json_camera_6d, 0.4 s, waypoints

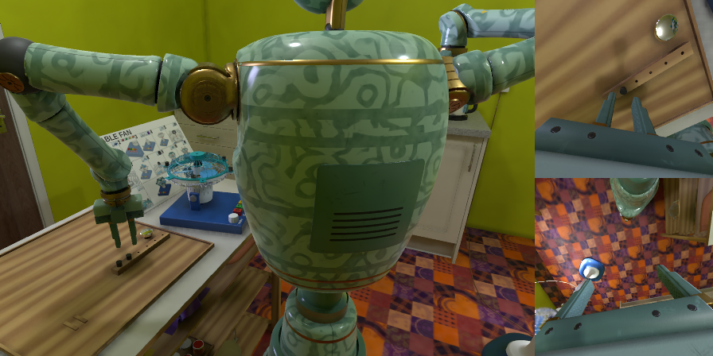R 483 -201 937, -1 92 39, -91 -17 37, 110. L -372 166 886, 1 92 38, 95 -13 29, 29. Base. Camera 573, 0 -92 -38
{"right": {"position": [0.483, -0.201, 0.937], "rotation": [-0.409, 0.350, -0.843, -0.912, -0.166, 0.374], "gripper": 0.110}, "left": {"position": [-0.372, 0.166, 0.886], "rotation": [-0.314, -0.358, 0.879, 0.949, -0.132, 0.285], "gripper": 0.029}, "base": [0.000, 0.000, 0.000]}

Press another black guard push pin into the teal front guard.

{"right": {"position": [0.483, -0.201, 0.937], "rotation": [-0.409, 0.350, -0.843, -0.912, -0.166, 0.374], "gripper": 0.110}, "left": {"position": [-0.373, 0.184, 0.893], "rotation": [-0.315, -0.358, 0.879, 0.949, -0.132, 0.287], "gripper": 0.026}, "base": [0.000, 0.000, 0.000]}
